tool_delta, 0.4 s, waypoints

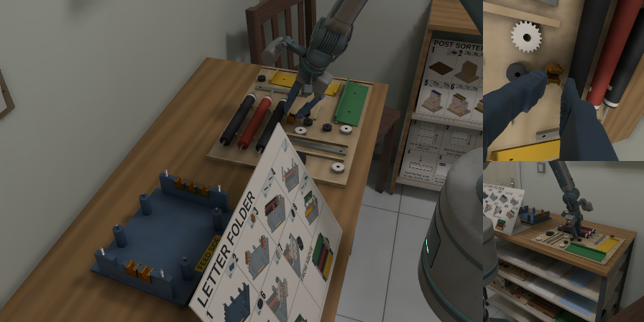R 114 768 1117, -33 93 17, -83 -37 41, 23. Base. Camera 816, -2 65 76, 100 3 0

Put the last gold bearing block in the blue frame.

R502500500 B500500500
